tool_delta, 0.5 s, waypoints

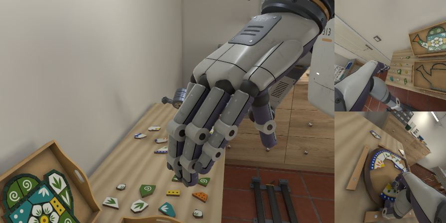R 99 526 1192, 0 100 0, 58 0 81, 25, tips 17 20 107, 16 75 108, 6 45 62, -10 43 56, -22 42 51. L 60 135 261, 0 100 0, 90 0 43, 96, tips 15 12 123, 21 -106 124, 4 -106 125, -13 -107 122, -28 -104 102. Base. Camera 1338, -1 33 94, 100 3 0

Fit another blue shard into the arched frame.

R500500500500499500504t500497501i500503500m500499504r500499503l501498502 L500500500 B500500500
